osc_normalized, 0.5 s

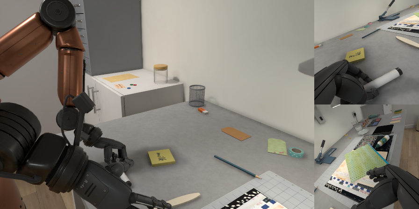R 536 -59 192, 48 73 -48, 66 -66 -36, 81, tips 13 -10 103, 18 89 104, 3 90 105, -11 90 102. L 418 217 12, 30 -42 -86, -82 -58 0, 7, tips 14 -24 104, 13 -49 105, 6 -38 55, -9 -35 49. Camera 583 -371 454, -8 93 -36, 100 8 -1

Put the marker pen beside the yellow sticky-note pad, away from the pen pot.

[0.000, 0.000, 0.000, 0.000, 0.000, 0.000, -1.00, 0.000, 0.000, 0.000, 0.000, 0.000, 0.000, 0.000, 0.000, 0.000, 0.000, 0.000, 0.000, 0.000, 0.000, 0.000, 0.000, 0.000, 0.000, -0.40, -0.003, 0.234, 0.004, -0.007, -0.262, 0.002, -0.003, 0.004, 0.037, 0.000, 0.007, 0.037]
